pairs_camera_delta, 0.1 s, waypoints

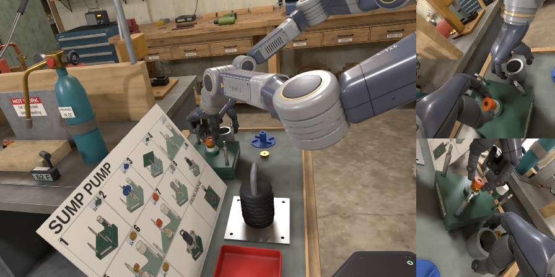R 55 -14 1025, 15 86 49, -88 34 -32, 72, tips 16 4 124, 24 90 126, 6 91 125, -10 40 61, -22 41 55. L 6 1 891, 15 86 48, 59 32 -74, 21, tips 15 -28 124, 24 -64 125, 6 -65 125, -10 -40 65, -21 -39 58. Base. Camera 546, -15 -86 -49

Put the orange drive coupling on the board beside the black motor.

R: position x=+0 y=-1 z=-1 rotation rx=+0.2 ry=+0.5 rz=+0.3 grip=-3 thumb thumb_x=+0 thumb_y=+1 thumb_z=+1 index index_x=+0 index_y=-1 index_z=+0 middle middle_x=+0 middle_y=-3 middle_z=+0 ring ring_x=+0 ring_y=+0 ring_z=+3 little little_x=+1 little_y=-2 little_z=+4 | L: position x=-1 y=-5 z=-3 rotation rx=+0.0 ry=+0.4 rz=+0.1 grip=-15 thumb thumb_x=+1 thumb_y=-13 thumb_z=-4 index index_x=-2 index_y=+8 index_z=-3 middle middle_x=+0 middle_y=+7 middle_z=-3 ring ring_x=+0 ring_y=+0 ring_z=-4 little little_x=+1 little_y=+0 little_z=-2 | base forward=+0 left=+0 turn_left=+0.0
